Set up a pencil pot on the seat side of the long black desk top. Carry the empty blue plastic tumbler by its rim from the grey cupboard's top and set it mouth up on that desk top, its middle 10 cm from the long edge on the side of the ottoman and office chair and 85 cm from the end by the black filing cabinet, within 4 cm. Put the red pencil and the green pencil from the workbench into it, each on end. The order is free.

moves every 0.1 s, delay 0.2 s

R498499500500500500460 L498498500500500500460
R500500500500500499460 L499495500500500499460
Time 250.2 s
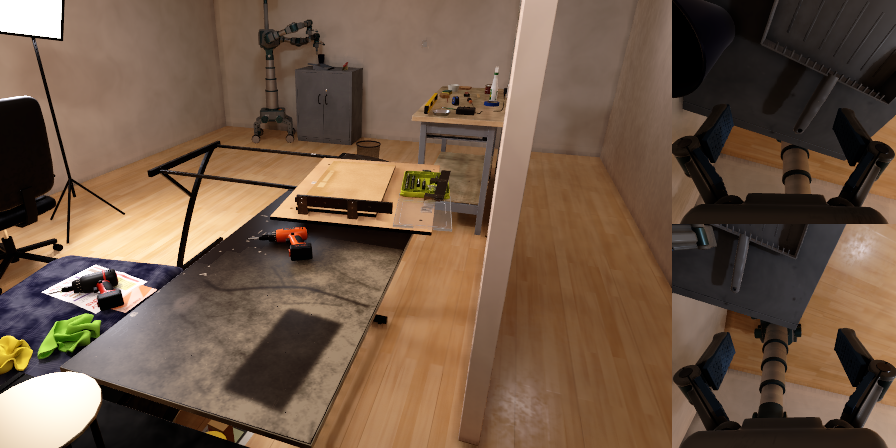C525 R420586999499600499503499400096e377542999 L440624999500600500504500400096e378589999

R502501500501500498460 L501490500500500498460e502491499
R505505501501500497460 L504480501500500496460e504482501
R509509502502500495500 L507468501500500494460e505476500
R513512503502500492500 L509458501500500492470
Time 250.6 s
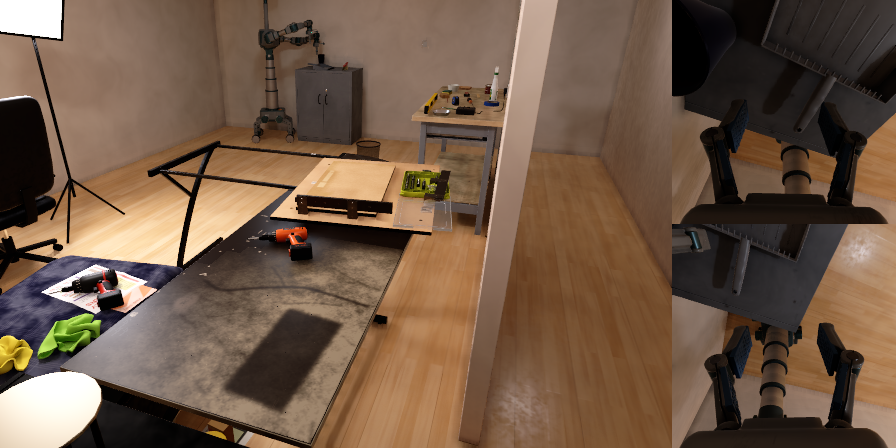C525 R421587999502600500503500400047e377543999 L441620999503600501504501400051e378586999

R516514502503501491500 L510451500500500491500
R517516503503501490500 L510446500501500490500
R517516503503500490500 L509445500501500490500
R518516503503500490500 L506445500500500490500e499467499
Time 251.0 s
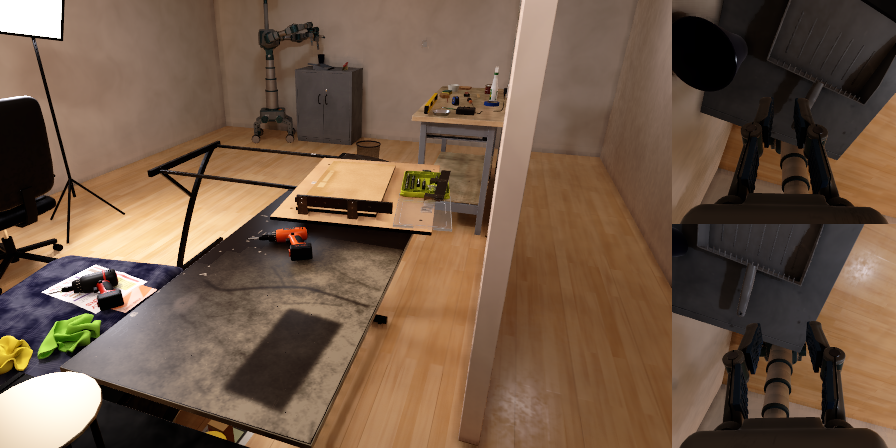C525 R429594999514599504503503400045e378546999 L446600999516599501504500400021e379575999

R518516503503501490500 L504446501500500489500e498464502
R518516503503501490500 L502444501501500489500e497466499
R517516503504500490500 L499444500501500490500e497470495
R516515506504500490500 L497445500500500490500e497473495
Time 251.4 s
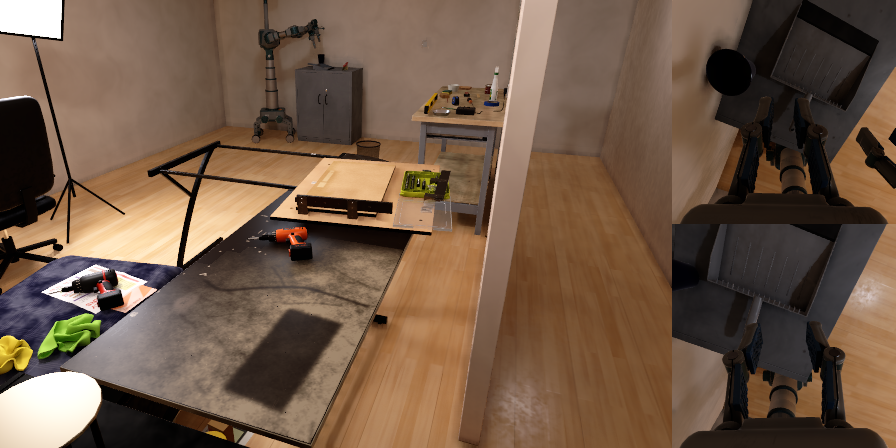C525 R437602999528596507503507400045e379551999 L448577999531595502504500400021e379560999

R514513512503501491500 L496446500500500489500e495474498
R511512523502501493500 L494445500500500489500
R508509534 L492445501500500490500
R504507544500500498500 L491451501501500491500
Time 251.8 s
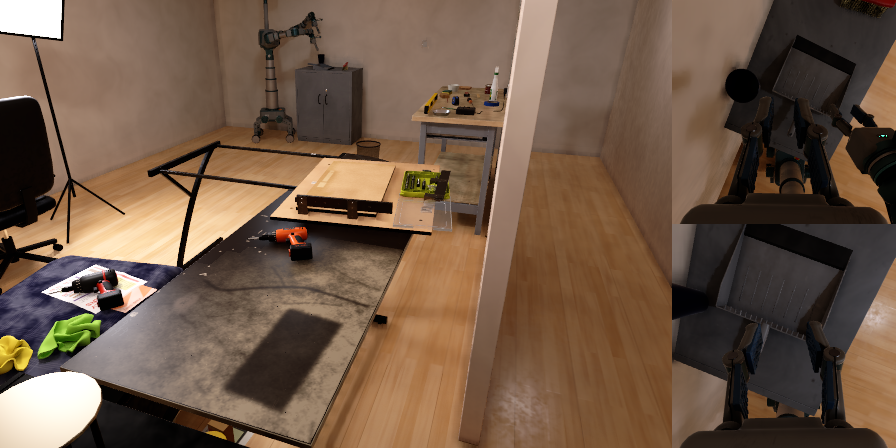C525 R444609999539591511503511401045e380555999 L447553999545589502504500400021e376548999

R502506551 L492460502501500492500
R501505555 L494472501500500494500
R501505556501500499500 L496482501
R501505554 L498491501500500499500
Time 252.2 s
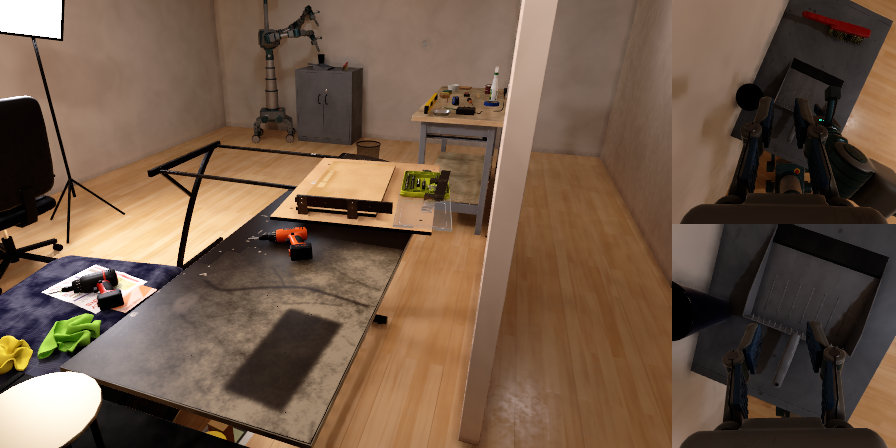C525 R446612999541591511503510401045e383557999 L445537999555584502504500400021e374541999

R501506552 L498496500500500499500
R500507544
R499506536
R498504526
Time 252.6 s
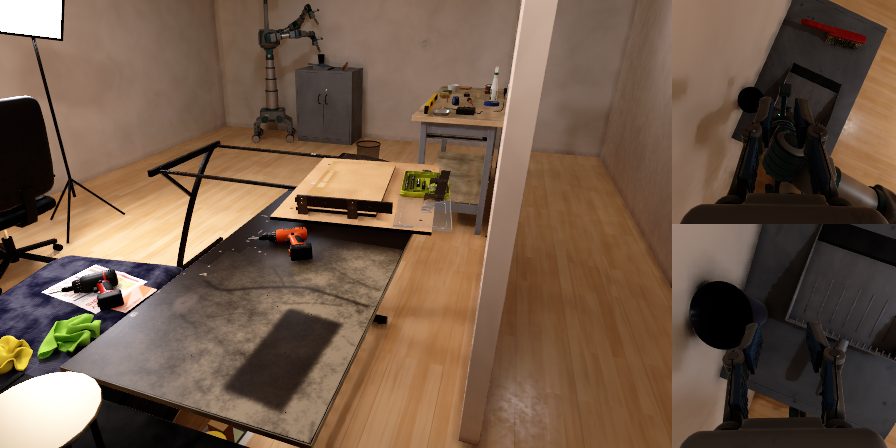C525 R448616999541591511503511401045e382561999 L444534999556583502504500400021e373539999

R498503515
R498501506
hold
hold
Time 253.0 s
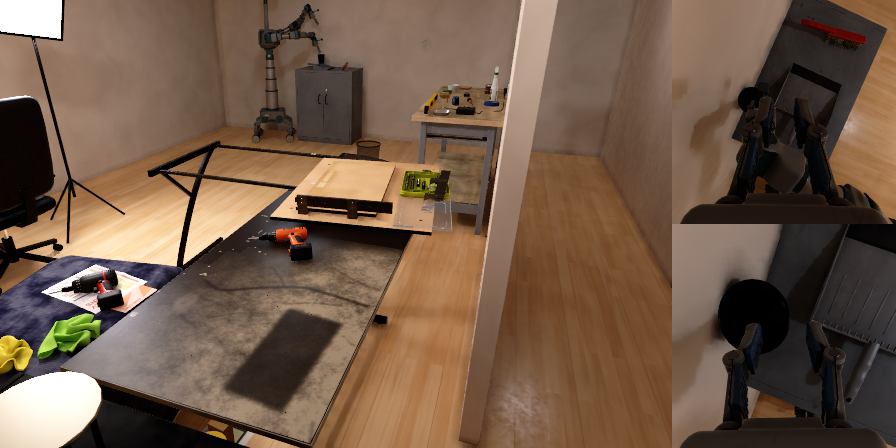C525 R448618999541590511503511401045e380564999 L444534999556583502504500400021e373539999

hold
R499498499
hold
hold
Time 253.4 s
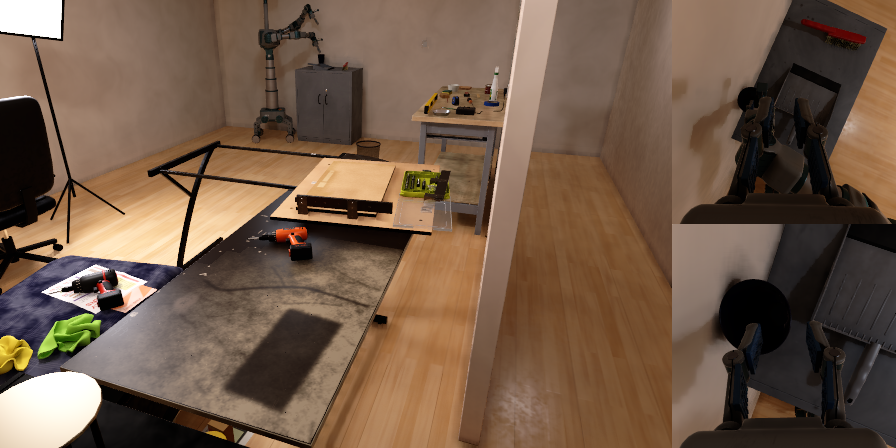C525 R448618999541590511503511401045e380564999 L444534999556583502504500400021e373539999

L497497498
hold
hold
hold
R498502497
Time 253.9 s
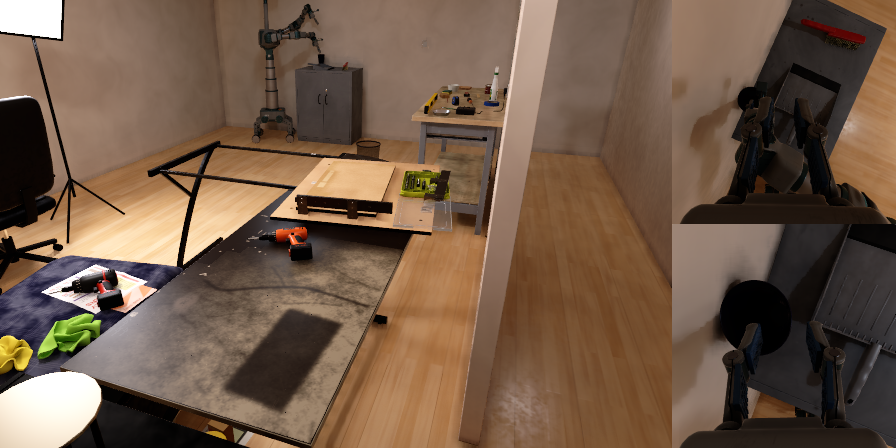C525 R448618999541590512503511401045e380564999 L444533999556583502504500400021e373538999

R499507496
R501513495
R504518496
R507520498
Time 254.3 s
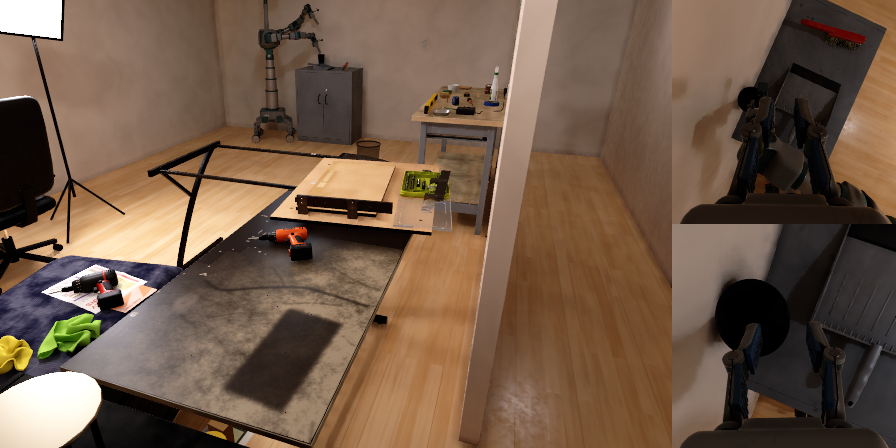C525 R448620999541590512504511401045e380565999 L444533999556583502504500400021e373538999

R507519501
R505515501
R503508500
R500502498 L498498498
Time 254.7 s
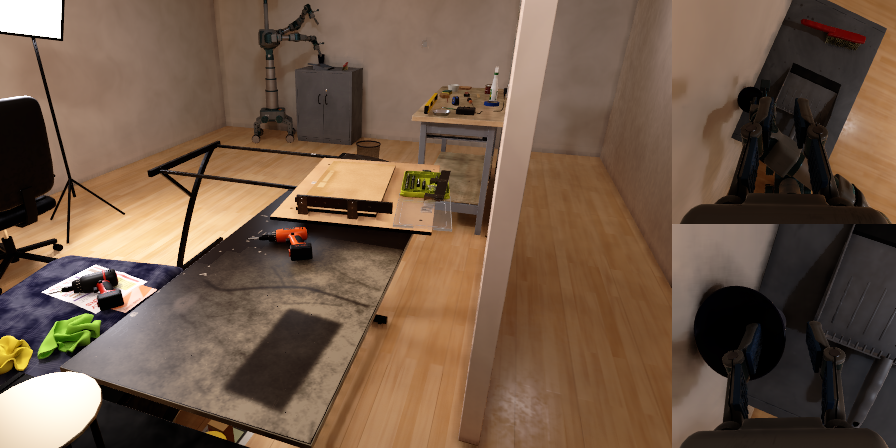C525 R452630999541590512504511401045e379572999 L444534999556583502504500400021e373538999

hold
R498498498
hold
hold
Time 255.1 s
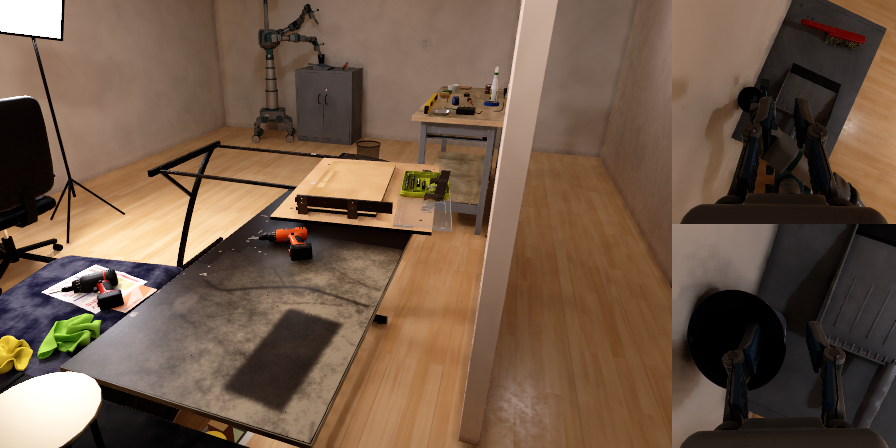C525 R452631999541590512504511401045e378573999 L444533999556583502504500400021e373538999

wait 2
R497498498
R496497497
R496496496
R497497497
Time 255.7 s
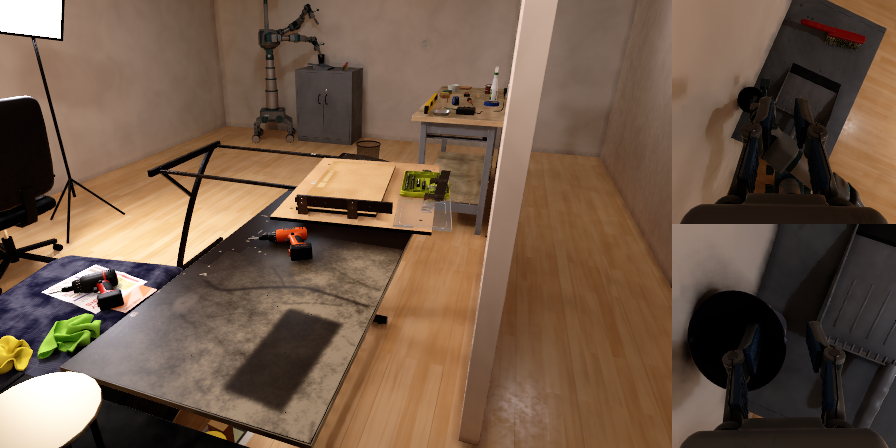C525 R452631999541590512504511401045e379572999 L444533999556583502504500400021e373538999

hold
hold
R498498498500500500460
R498498498500500500460
R498498498500500500460
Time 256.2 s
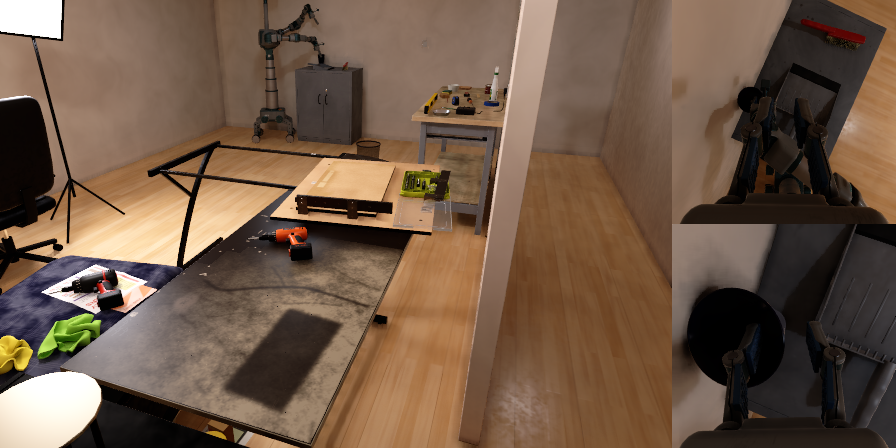C525 R452631999541590511504511401045e379572999 L444533999556583502504500400021e373538999

hold
hold
R498498498500500500464
hold
hold
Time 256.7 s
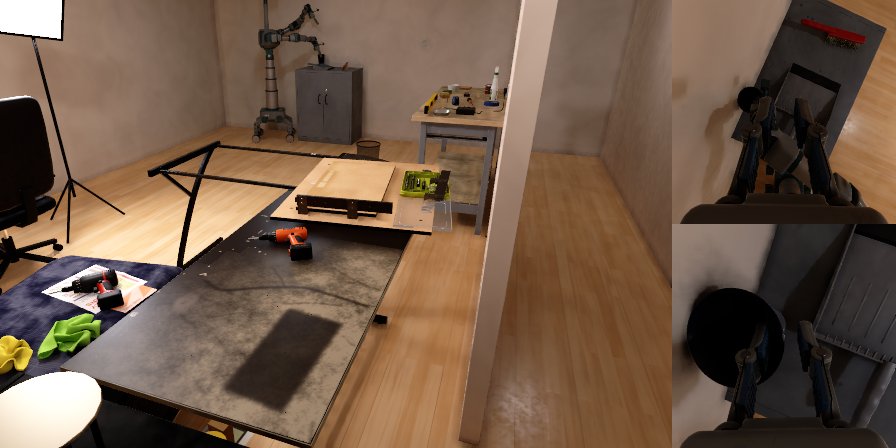C525 R452631999541590511503511401008e379572999 L444533999556583502504500400021e373538999

hold
R497495498
R497491498
R497483495
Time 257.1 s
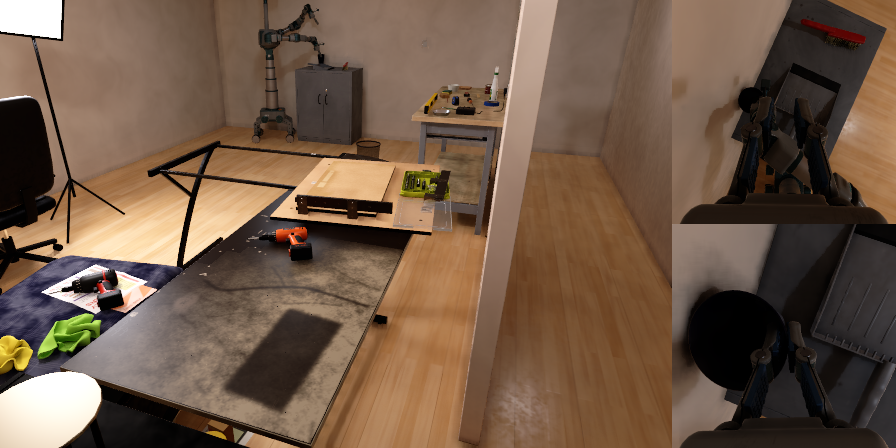C525 R452630999541590511503511401006e379572999 L444533999556583502504500400021e373538999

R497476492
R495471486
R492468479
R488469470
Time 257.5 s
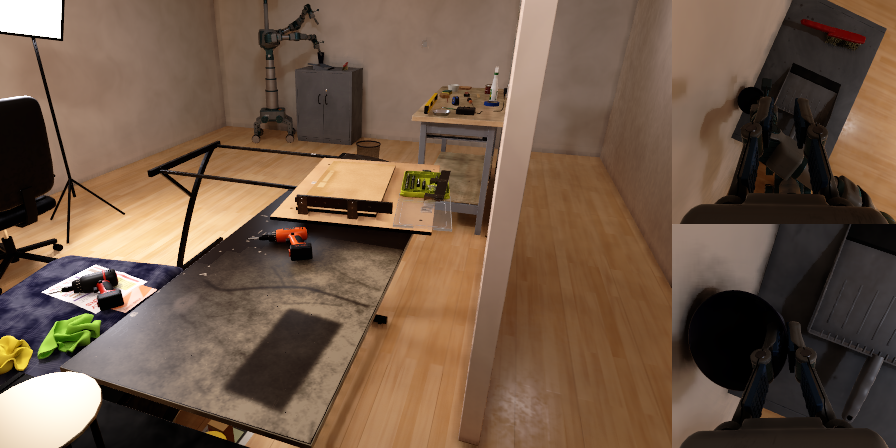C525 R451622999541590511503511401006e381566999 L444533999556583502504500400021e373538999

R485474462
R481482457
R478488454 L499500498
R476494452 L500508498501501502500e500500501
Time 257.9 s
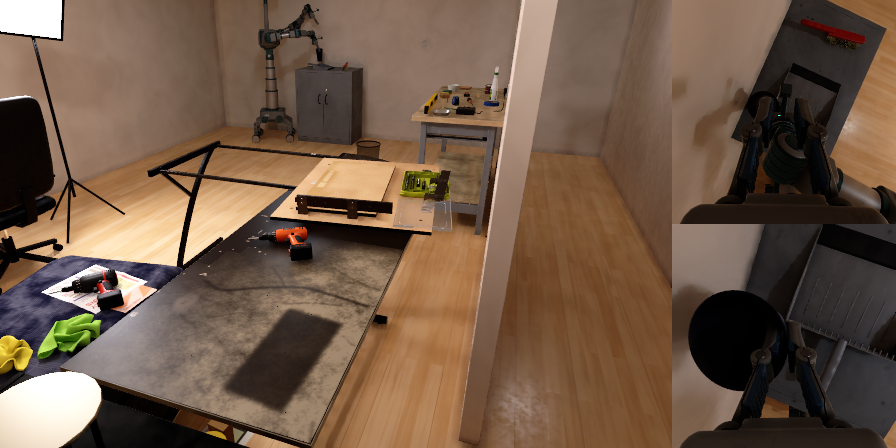C525 R445611999542590512504511401006e384557999 L444533999556583502504500400021e373538999

R475498452 L501518497501502504500e500501503
R474499452 L504529498502503506500e503509502
R474499453 L505539497502504508500e507518499
R474500453 L506546496502504509500e509523497
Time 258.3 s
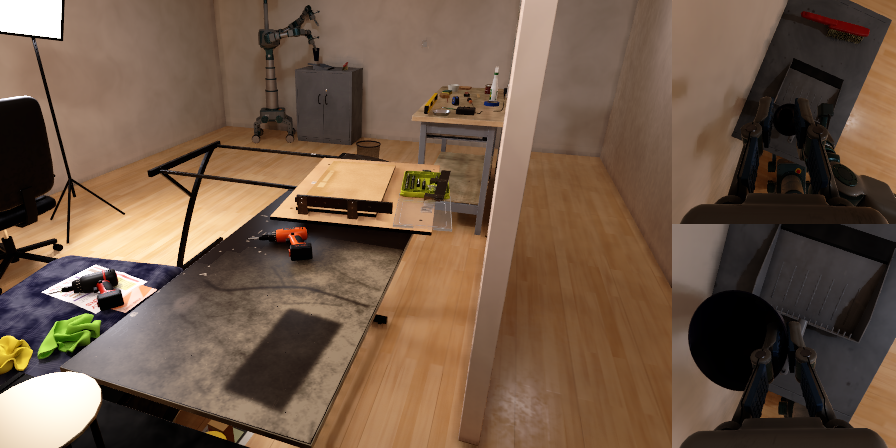C525 R436610999542590512504511401006e383554999 L445539999553585502502501400021e373539999

R474500453 L505549496502505510500e509524496
R474500453 L502550495502506511500
R474500453 L499550496502506511500
R474500453e475502457 L496550496502506511500
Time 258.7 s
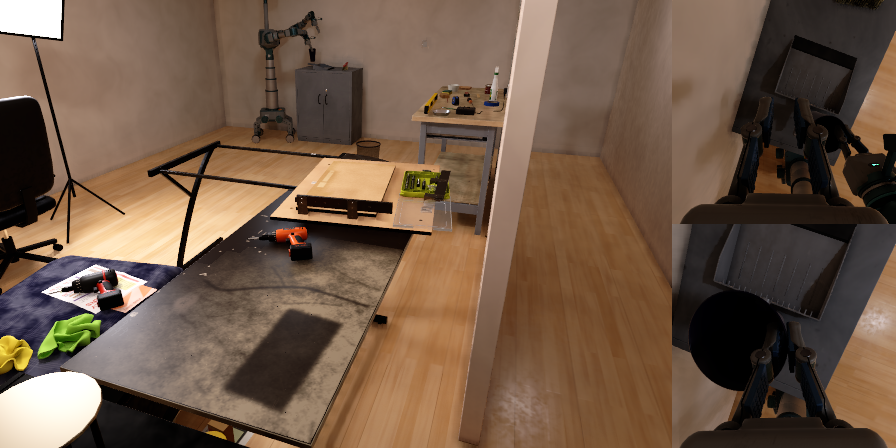C525 R424610999542590512504511401006e374553999 L448563999539592502493505400021e377550999

R474499454e471501457 L494550496501506512500
R475499456e470504461 L491550496501506513500
R477499460e471506466 L489549496501507513500
R481500469e476506474 L487549496500508513500
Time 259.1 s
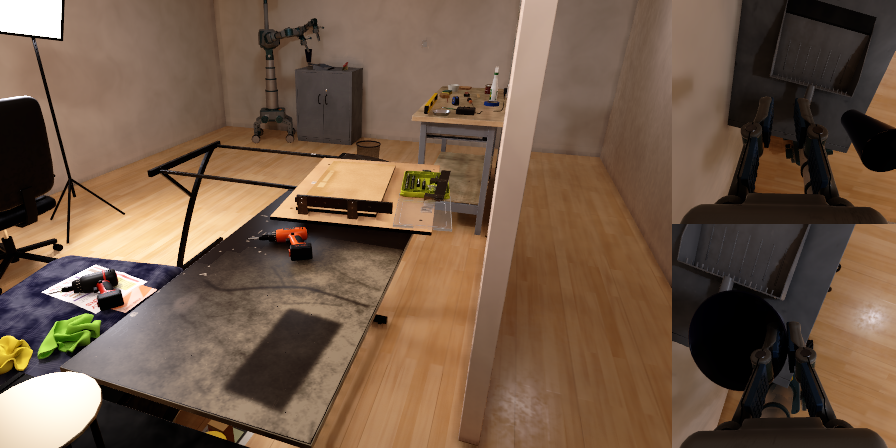C525 R413610999542590512504512401006e361554999 L446586999521598501483505402021e379561999

R486500478 L486548498500508512500
R492499488 L486544499500507511500
R497498497 L487536500500506509500
L490525500500504507500
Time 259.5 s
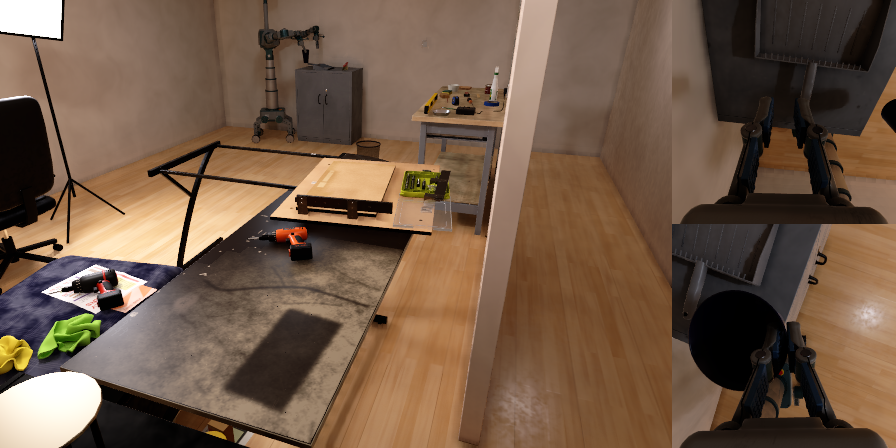C525 R407610999541590512503511401006e352556999 L441607999503600501471502404021e380572999

L493515501500502504500
R498498500 L496506501500501502500
L497501501
hold
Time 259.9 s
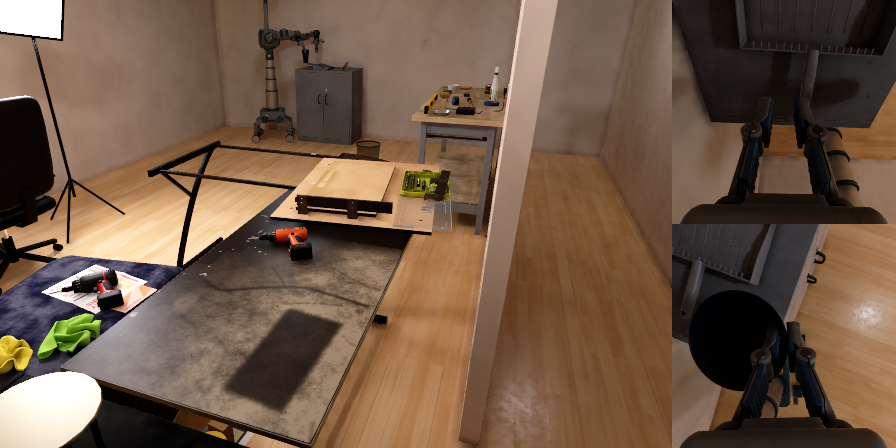C525 R407610999541591511503511401006e352556999 L438615999496600501467500406021e380577999

hold
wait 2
R499498502
R499499504 L499498503
hold
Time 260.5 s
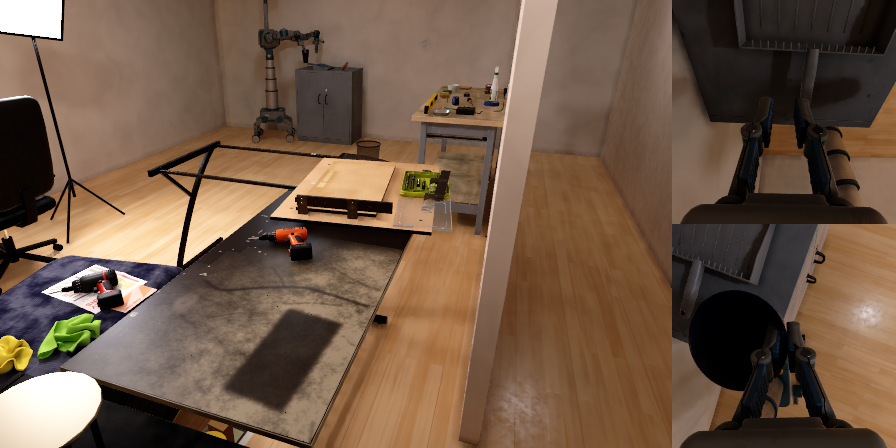C525 R407610999541591511503511401006e352556999 L438615999496600501467500406021e380577999

hold
R499498501
hold
hold
B497497500
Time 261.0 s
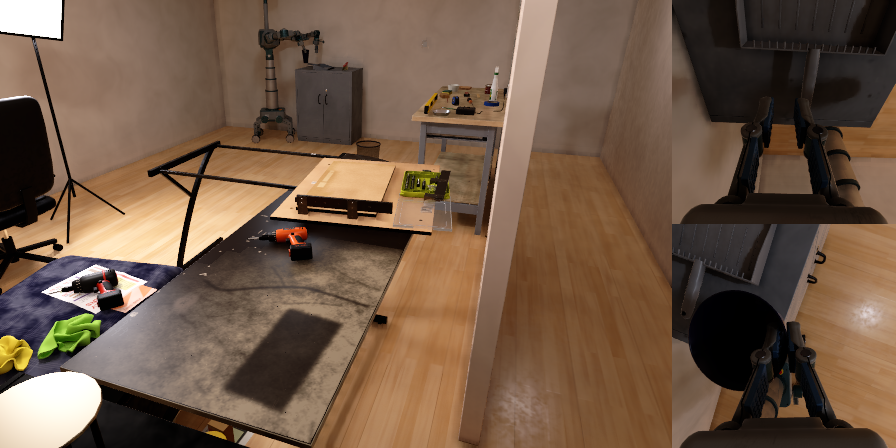C525 R407610999541591511503511401006e353556999 L438615999496600501467500406021e380577999

B490489500
B482480501
B475471501
R496498492501500499500 B469464500
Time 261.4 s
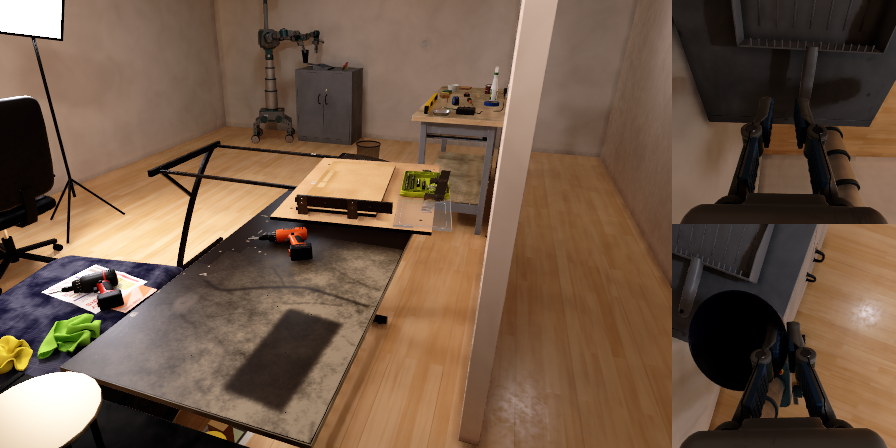C525 R406610999540591511503510401006e351556999 L436616999496600500467499406021e378577999

B464458501
B460454501
B458453501
R498498501 B457453501
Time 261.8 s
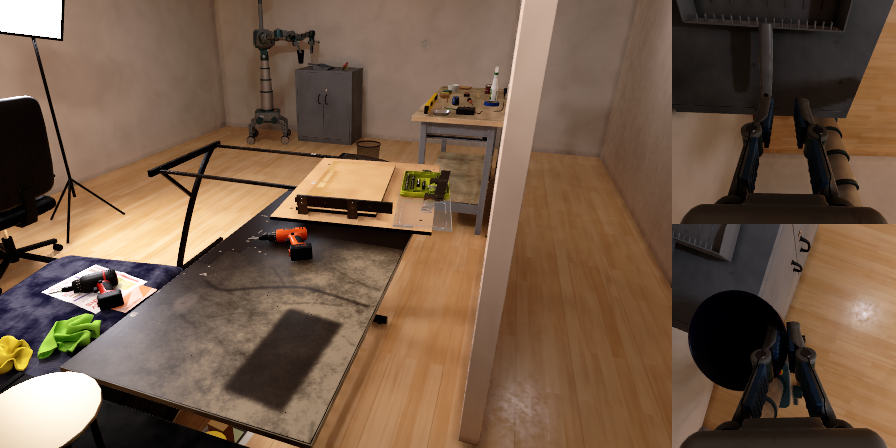C525 R389610999541590511504511401006e334557999 L420615999496600501467500405021e362577999

B458454501
B460456501
B465461501
B470467500
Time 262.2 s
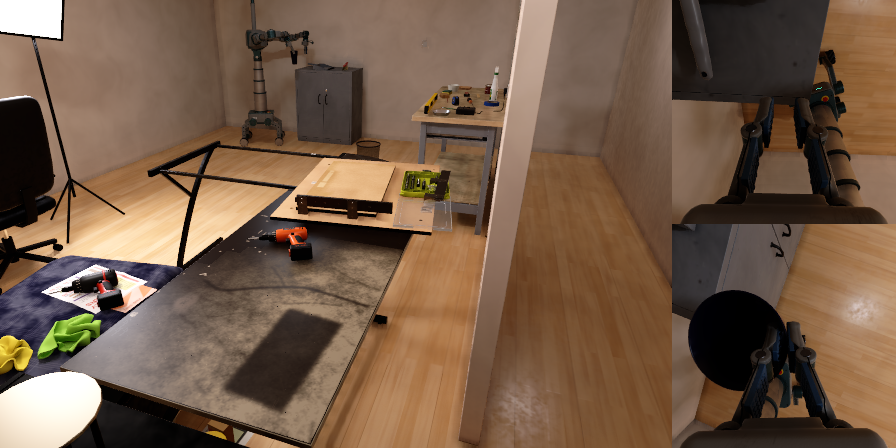C525 R371610999541590512504511401006e318556999 L402615999496600501468500405021e344577999

B477474500
B484482500
B492491500
B499497500
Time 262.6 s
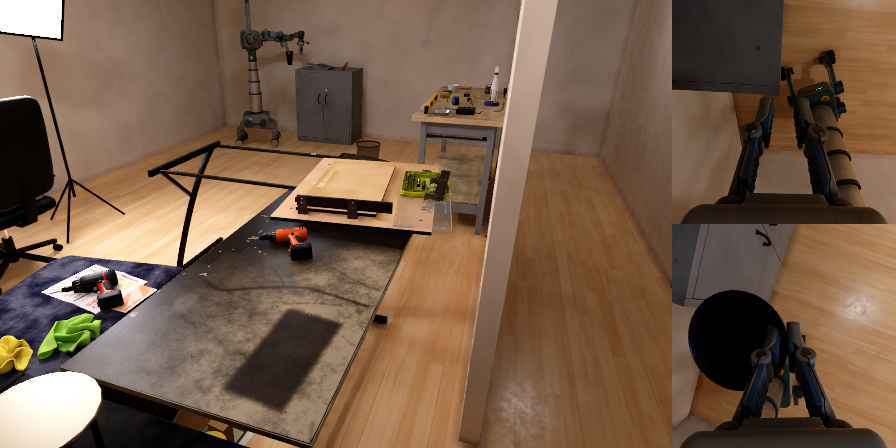C525 R362610999541590512504511401006e310556999 L393615999496600502468500405021e335577999

B503497500
B505493500
B506488499
B508483499
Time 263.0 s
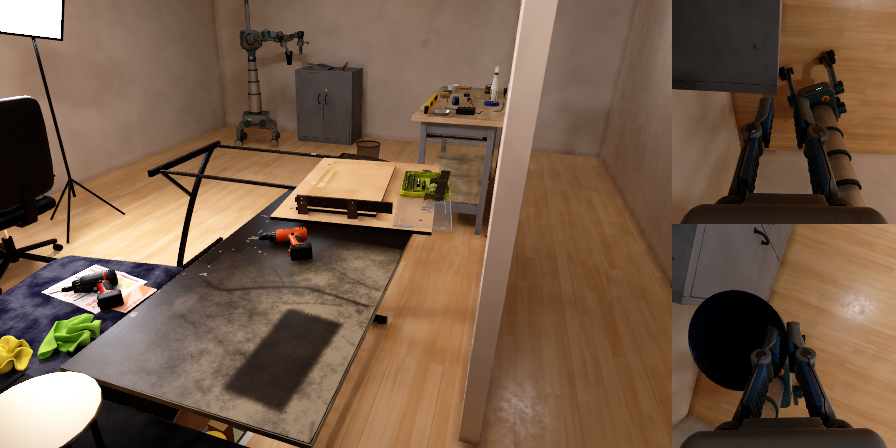C525 R363610999541591511504510401006e309556999 L393616999496600500468499405021e334577999

B510480499
B511477499
B513474499
B515471499
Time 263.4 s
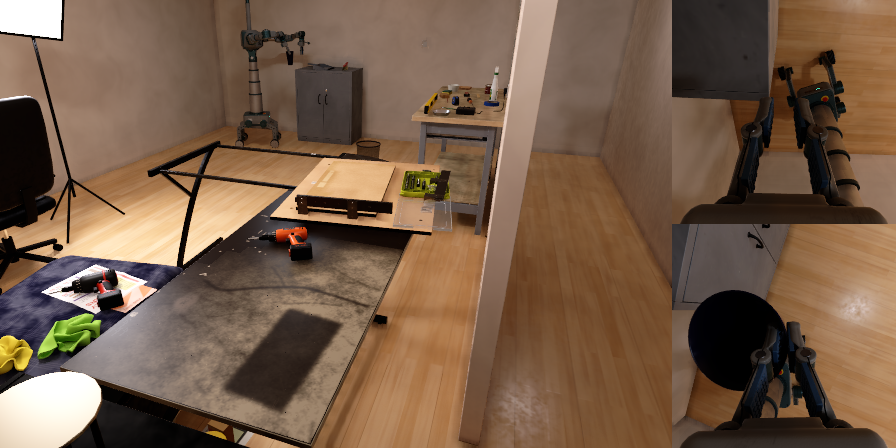C525 R366610999541590511504511401006e312556999 L397615999496600501467500405021e339577999

B517468499
B518465498
B519462498
B521458498
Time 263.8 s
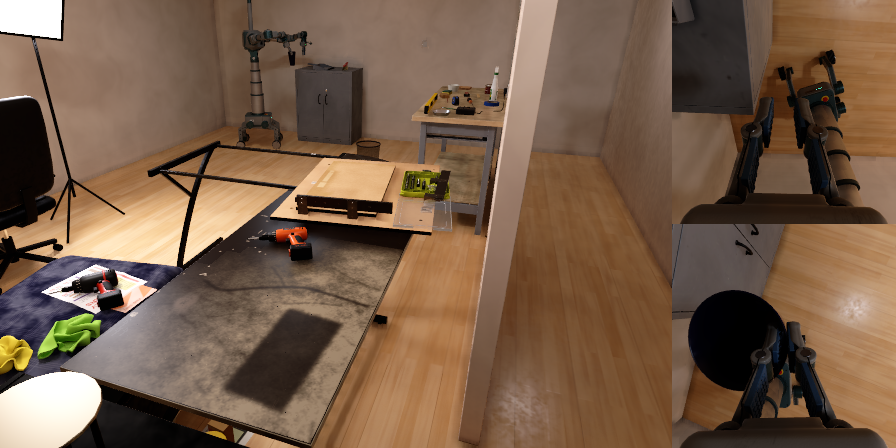C525 R374610999541591511503511401006e319556999 L405615999496600501467500406021e347577999

B523456498
B524452498
B525449498
B527447497
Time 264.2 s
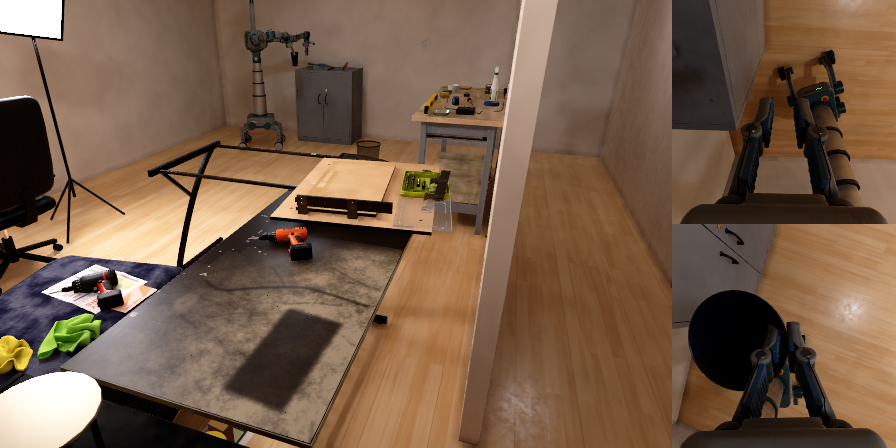C525 R384610999541590511503511401006e329556999 L415615999496600501466499406021e357577999

B528445497
B529443497
B529442497
B531440497
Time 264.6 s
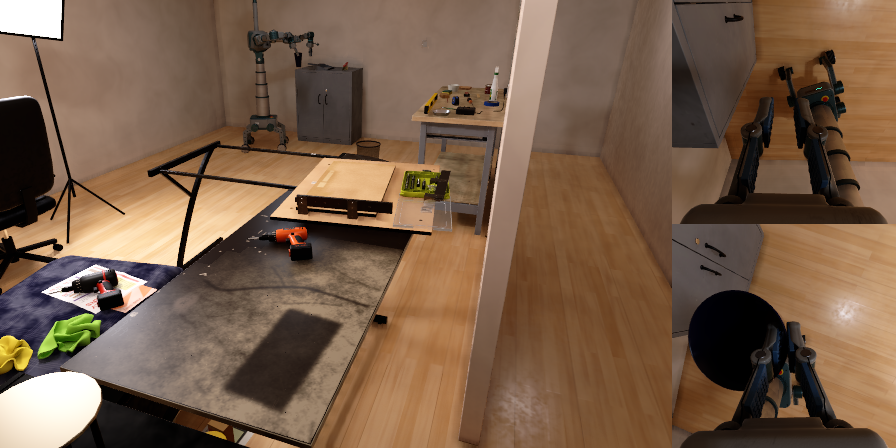C525 R396610999541591511502511401006e340556999 L428615999496600501466500406021e371577999

B532437497
B533436497
B532436497
B533434497
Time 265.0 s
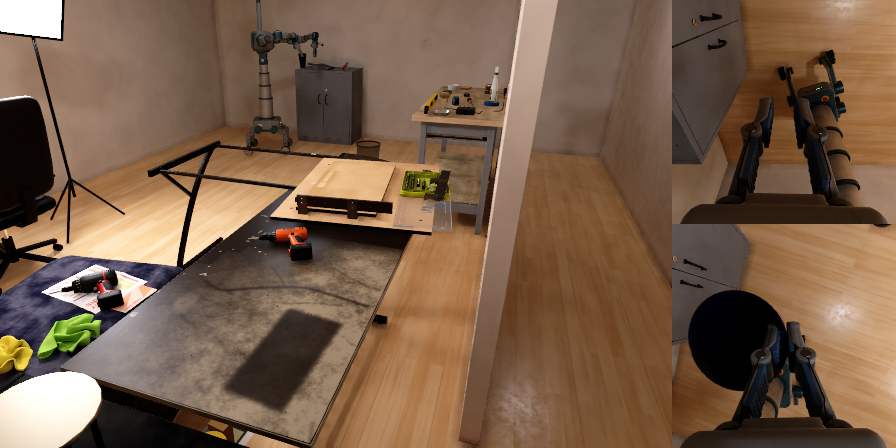C525 R410610999541591510501511401006e353556999 L443615999496600501465500406021e385577999

B534433497
B534433497
B534432497
B534432497
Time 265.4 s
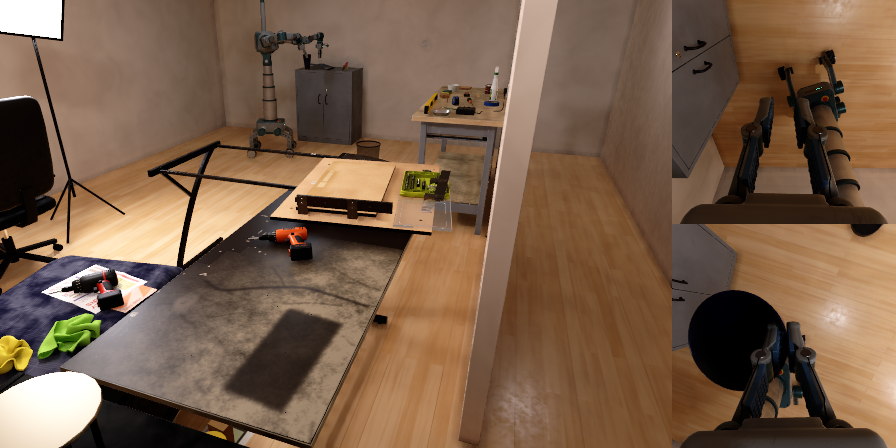C525 R424610999541590510500511401006e367556999 L457615999496600501464500407021e401577999

B535432497
B535432497
B534433497
B533433497
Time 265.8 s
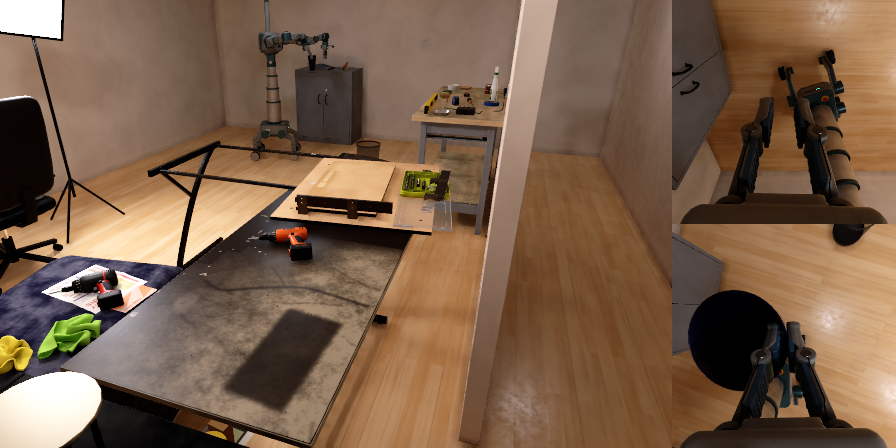C525 R439610999541590510499511401006e381556999 L473615999496600501463500407021e417577999

B533434496
B533435496
B532437497
B531438497
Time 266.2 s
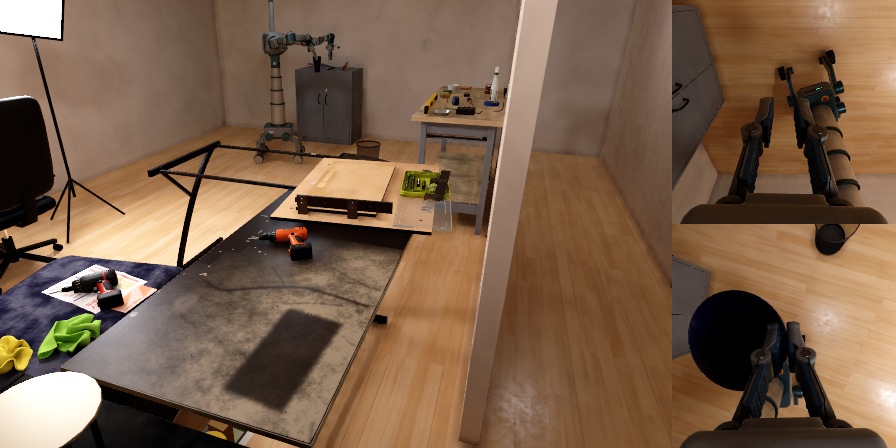C525 R453610999542590509498511401006e394556999 L487615999496600501462500407021e431577999

B531440497
B530441498
B528443498
B527445497
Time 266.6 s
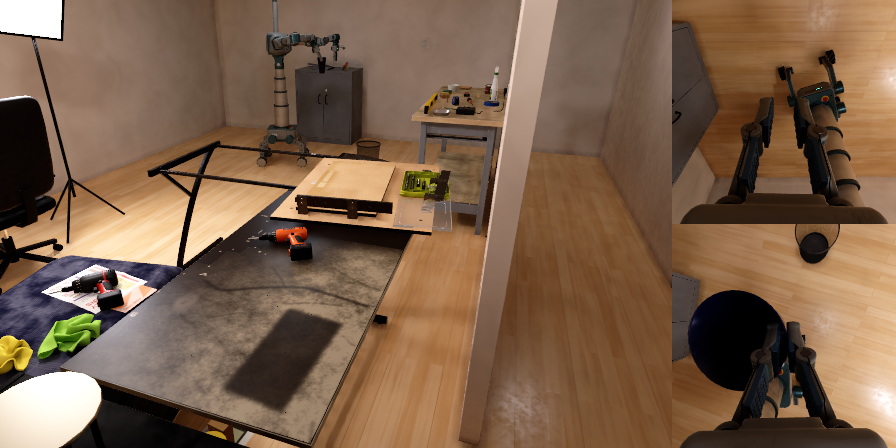C525 R465610999542590509497511401006e406556999 L500615999496600501461500408021e445577999

B527448497
B526450498
B524453498
B522455498
